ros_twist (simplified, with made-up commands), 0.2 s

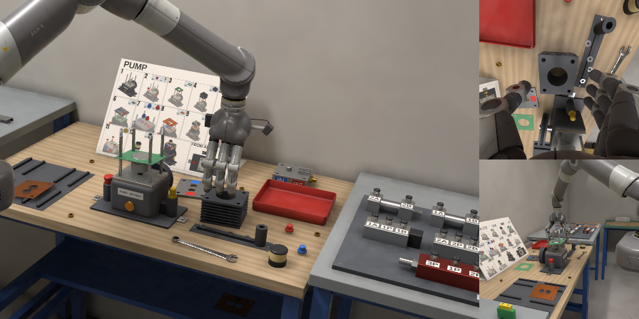R 640 -291 903, 0 0 -100, -95 -31 0, 107, tips 0 -67 176, 30 64 179, 0 64 179, -30 64 178. Base. Camera -695 -1052 1596, 81 44 -39, 51 -86 9

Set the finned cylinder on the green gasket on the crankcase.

twist: {linear: {x: 0.010, y: -0.009, z: -0.014}, angular: {x: 0.00, y: 0.00, z: 0.00}}
gripper: {position: 0.108}
thumb: {thumb_x: 0.000, thumb_y: 0.000, thumb_z: 0.000}
index: {index_x: 0.000, index_y: 0.000, index_z: 0.000}
middle: {middle_x: 0.000, middle_y: 0.000, middle_z: 0.000}
ring: {ring_x: 0.000, ring_y: 0.000, ring_z: 0.000}
cmd_vel: {linear: {x: 0.000, y: 0.000}, angular: {z: 0.00}}
